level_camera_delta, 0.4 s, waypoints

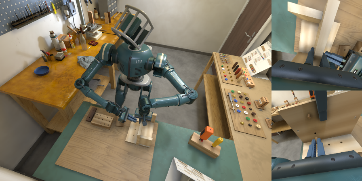R 40 895 510, 86 46 -21, -24 0 -97, 6. L 88 837 463, 0 100 -2, -97 0 24, 18. Base. Camera 978, 4 74 67, 100 -5 0

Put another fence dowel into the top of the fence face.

R516501498499500499494 L498503501500500500483 B500500500
